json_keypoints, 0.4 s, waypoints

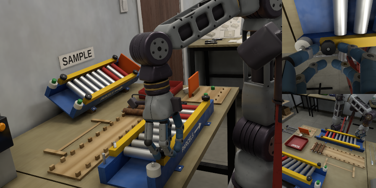R 470 324 88, -9 1 -100, -5 -100 0, 34, tips 17 -26 146, 18 24 146, -18 12 143, -18 -12 143. Camera 205 887 434, 48 -83 -30, -88 -47 -10
{"arm": {"points": [480.9, 322.6, 207.1, 471.2, 350.6, 87.7, 468.3, 296.4, 87.5], "thumb": [16.5, -25.8, 146.2], "index": [18.4, 24.4, 145.9], "middle": [-18.4, 12.3, 143.0], "ring": [-18.4, -12.1, 143.1]}}

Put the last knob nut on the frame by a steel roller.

{"arm": {"points": [481.3, 321.6, 220.5, 471.5, 351.1, 101.1, 468.7, 293.9, 101.0], "thumb": [18.7, -26.6, 146.5], "index": [18.4, 27.3, 146.3], "middle": [-18.4, 25.5, 145.8], "ring": [-18.4, -25.8, 146.4]}}
